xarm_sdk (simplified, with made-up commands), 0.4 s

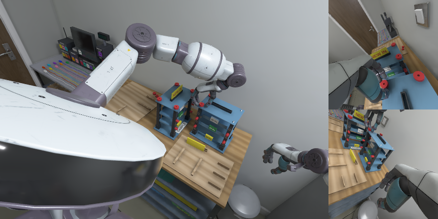R 732 -245 196, 1 0 -100, 67 74 1, 31, tips 22 32 153, 33 84 154, 9 83 154. L 764 187 271, 1 0 -100, 41 -91 1, 34, tips 21 -31 153, 33 -85 154, 9 -85 155. Base. Camera 68 -180 890, 54 51 -67, 72 -69 5
right.set_servo_cartesian([731.8, -245.1, 196.4, 179.6, 0.1, 137.6])
right.set_gripper_position(221)
right.move_thumb(21.8, 32.0, 152.7)
right.move_index(33.4, 83.5, 154.5)
right.move_middle(9.3, 83.1, 154.2)
left.set_servo_cartesian([764.0, 187.3, 271.0, 179.6, -0.7, 24.2])
left.set_gripper_position(241)
left.move_thumb(21.4, -31.1, 153.0)
left.move_index(33.3, -84.9, 154.3)
left.move_middle(8.7, -85.5, 154.7)
base.move(0.0, 0.0, 0.0)

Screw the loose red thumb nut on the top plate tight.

right.set_servo_cartesian([732.0, -244.0, 196.6, 179.6, 0.1, 137.6])
right.set_gripper_position(219)
right.move_thumb(21.7, 32.2, 152.6)
right.move_index(33.4, 83.4, 154.5)
left.set_servo_cartesian([764.9, 189.2, 272.0, 180.0, -0.5, 29.2])
left.set_gripper_position(239)
left.move_thumb(21.4, -31.2, 153.0)
left.move_index(33.3, -84.3, 154.3)
left.move_middle(8.8, -85.4, 154.7)
base.move(0.0, 0.1, 0.0)
